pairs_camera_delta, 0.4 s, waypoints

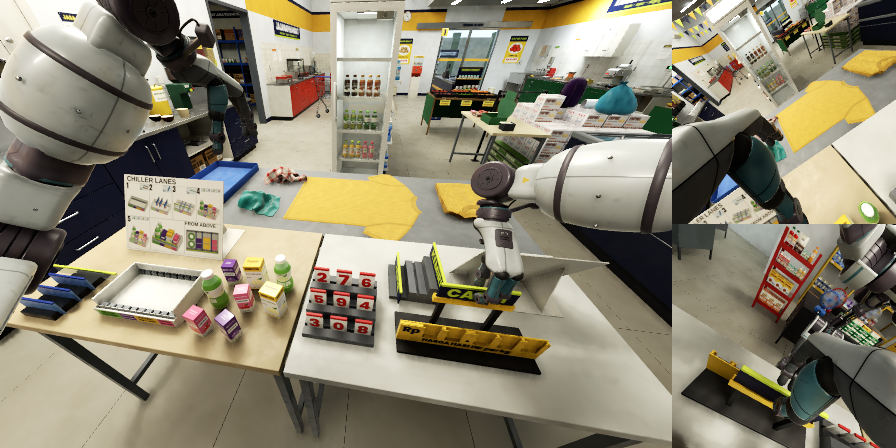R 355 156 546, -2 80 60, -18 58 -79, 22, tips 21 37 154, 30 79 155, 6 79 155. L -244 -210 551, 0 80 60, -22 59 -78, 119, tips 22 14 152, 30 -130 154, 6 -130 154. Base. Camera 641, 0 -80 -60

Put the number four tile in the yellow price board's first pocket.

R: position x=-2 y=-16 z=-12 grip=+1 thumb thumb_x=+0 thumb_y=+0 thumb_z=+0 index index_x=+0 index_y=+0 index_z=+0 middle middle_x=+0 middle_y=+1 middle_z=+0 | L: position x=+0 y=+0 z=+0 | base forward=+0 left=+0 turn_left=+0.0
